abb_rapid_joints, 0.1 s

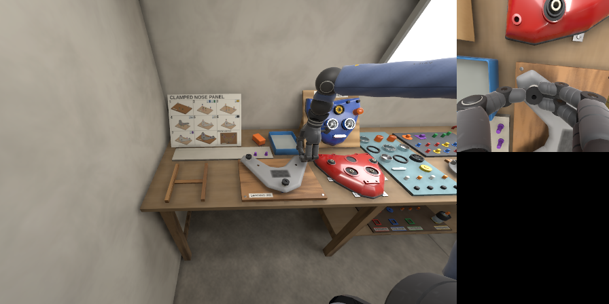R joints 125 61 -130 111 -76 11 -38, 674 -481 72, 0 0 -100, -99 11 0, 18, tips 0 -22 158, 15 18 160, -15 20 160. Torso joints 622. Base. Camera 139 -23 599, 76 -13 -64, -17 -99 -1
MoveAbsJ [124.7,61.5,-130.0,110.8,-76.3,11.5,-38.4], vmax, fine, tool0;
g_MoveTo 18.1;
Set_thumb [0.0,-21.9,157.7];
Set_index [15.2,18.0,159.6];
Set_middle [-15.2,19.5,159.8];
Set_torso [622.4];
Set_base [0.0,0.0,0.0];

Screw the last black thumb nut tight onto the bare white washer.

MoveAbsJ [124.4,61.6,-129.5,110.6,-76.7,11.5,-14.7], vmax, fine, tool0;
g_MoveTo 3.5;
Set_thumb [0.0,-15.3,154.6];
Set_index [15.2,12.2,157.2];
Set_middle [-15.2,11.9,156.6];
Set_torso [621.3];
